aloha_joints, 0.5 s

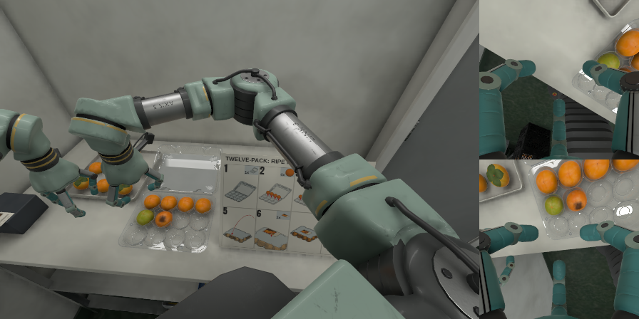R joints 97 14 -93 96 -129 102 44, 532 0 214, 24 3 -97, -96 -11 -24, 56, tips 0 -36 137, 31 18 138, -31 18 138. L joints 99 19 -111 64 -102 92 -46, 624 151 162, 0 0 -100, 50 -87 0, 66, tips 0 41 146, 35 -21 146, -35 -20 146. Torso joints 438. Base. Head -33 42. Camera 98 -43 630, 62 -41 -67, -54 -84 0
[1.720, 0.329, -1.942, 1.110, -1.779, 1.604, -0.798, 0.46, 0.000, 0.041, 0.146, 0.035, -0.021, 0.146, -0.035, -0.020, 0.146, 1.685, 0.253, -1.622, 1.684, -2.256, 1.777, 0.775, 0.39, 0.000, -0.036, 0.137, 0.031, 0.018, 0.138, -0.031, 0.018, 0.138, 0.438, 0.000, 0.000, 0.000, -0.575, 0.734]

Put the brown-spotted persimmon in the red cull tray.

[1.720, 0.330, -1.941, 1.112, -1.779, 1.604, -0.796, 0.47, 0.000, 0.041, 0.146, 0.036, -0.021, 0.146, -0.036, -0.021, 0.146, 1.540, 0.283, -1.678, 1.596, -2.331, 1.639, 0.746, 0.39, 0.000, -0.036, 0.138, 0.031, 0.018, 0.138, -0.031, 0.018, 0.138, 0.438, 0.000, 0.000, 0.000, -0.573, 0.735]
